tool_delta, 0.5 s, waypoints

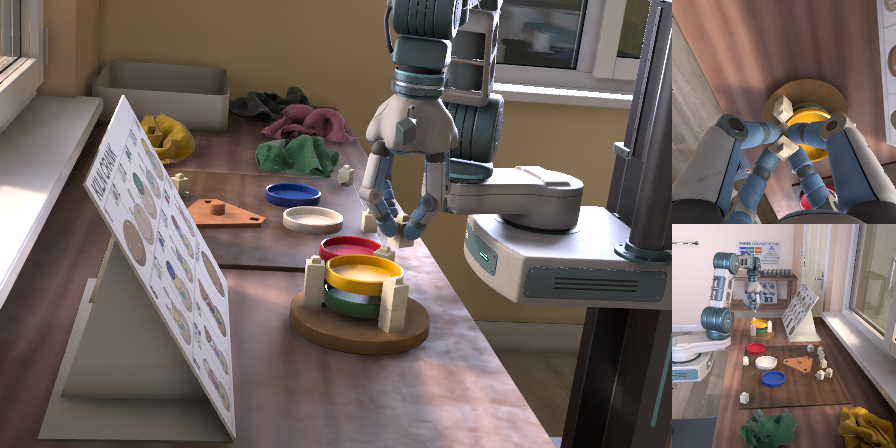R 115 346 1102, 0 100 0, -57 0 82, 18, tips 0 -19 157, 18 0 157, 0 18 158, -19 0 157. Camera 509, 3 31 95, 100 -9 0

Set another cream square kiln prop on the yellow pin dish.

R504494506500501500485t500510496i487500493m500483492r515500493
